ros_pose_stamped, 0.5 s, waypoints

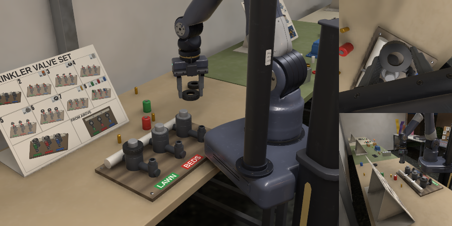R 368 102 127, 1 -1 -100, -32 -95 0, 57. Base. Camera -694 640 646, 82 -36 -44, -42 -91 -5
pose: {position: {x: 0.3681, y: 0.1017, z: 0.1267}, orientation: {x: 0.987, y: -0.160, z: 0.005, w: 0.002}}
gripper: {position: 0.0573}
base: {forward: 0.0000, left: 0.0000, turn_left: 0.000}

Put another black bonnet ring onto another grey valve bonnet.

pose: {position: {x: 0.3170, y: 0.1549, z: 0.1283}, orientation: {x: 0.995, y: 0.102, z: 0.000, w: 0.001}}
gripper: {position: 0.0501}
base: {forward: 0.0005, left: -0.0007, turn_left: 0.000}
